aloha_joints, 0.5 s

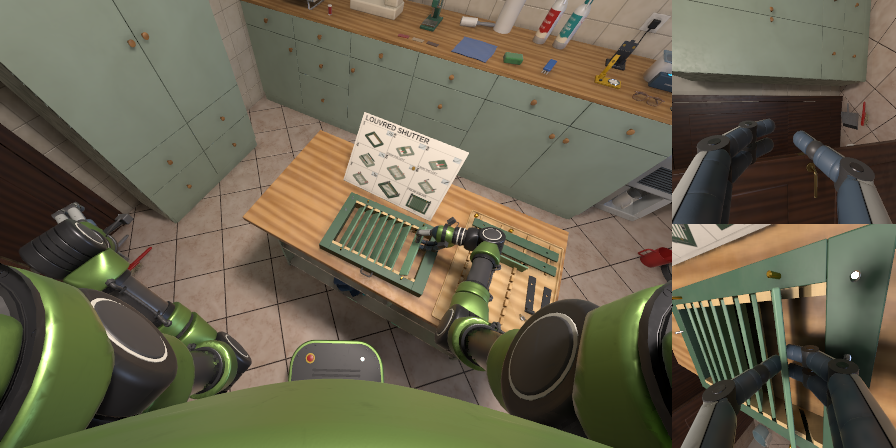R joints 33 11 68 69 -93 78, 520 -304 63, 21 46 -86, -39 -77 -51, 0, tips 0 -9 143, 12 8 146, -12 8 146. L joints 51 0 141 0 -105 -4, 391 589 422, 64 72 -26, -20 -17 -96, 20, tips 0 19 146, 12 -18 147, -12 -18 147. Torso joints 762. Base. Camera 99 1 931, 49 1 -87, 2 -100 0
[0.884, -0.005, 2.455, -0.003, -1.839, -0.066, 0.16, 0.000, 0.019, 0.146, 0.012, -0.018, 0.147, -0.012, -0.018, 0.147, 0.584, 0.186, 1.192, 1.211, -1.622, 1.363, 0.00, 0.000, -0.009, 0.143, 0.012, 0.008, 0.146, -0.012, 0.008, 0.146, 0.762, 0.000, 0.000, 0.000]

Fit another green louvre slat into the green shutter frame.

[0.883, -0.005, 2.456, -0.003, -1.839, -0.065, 0.16, 0.000, 0.019, 0.146, 0.012, -0.018, 0.147, -0.012, -0.018, 0.147, 0.525, 0.174, 1.238, 1.114, -1.563, 1.419, 0.00, 0.000, 0.016, 0.130, 0.012, -0.016, 0.132, -0.012, -0.018, 0.132, 0.762, 0.000, 0.000, 0.000]
